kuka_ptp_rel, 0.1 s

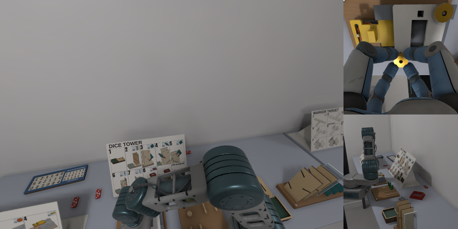R joints 7 -111 25 107 0 48 -148, 132 348 98, 0 0 -100, -30 -95 0, 20, tips 0 -19 156, 20 0 156, 0 20 156, -20 0 157. Torso joints 591. Base. Camera 24 188 778, 78 23 -58, 29 -96 0

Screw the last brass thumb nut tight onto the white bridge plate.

PTP_REL {A1 -0.04, A2 0.03, A3 0.26, A4 0.03, A5 0.00, A6 -0.29, A7 0.00}
GRIP(5.5)
